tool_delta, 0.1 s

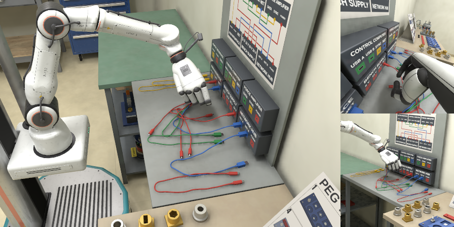R 127 691 953, 40 91 8, 20 0 -98, 3, tips 25 50 154, 26 86 155, 9 62 104, -14 57 92, -30 56 83. Base. Camera 775, -2 62 78, 100 3 0

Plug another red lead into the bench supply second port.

R488506499507505486498t500500500i500500500m500500500r500500500l500500500
